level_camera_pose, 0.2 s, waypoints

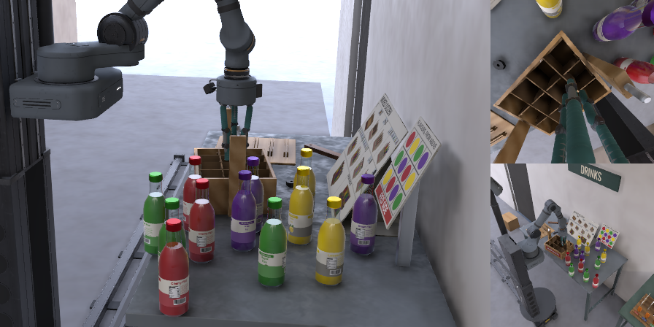R -11 523 1670, 0 100 0, 9 0 -100, 28. Base. Camera 660, 1 31 95, 100 -3 0
R497631667500600500509500400028 B500500500

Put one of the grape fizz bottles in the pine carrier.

R497613667500600500508501400050
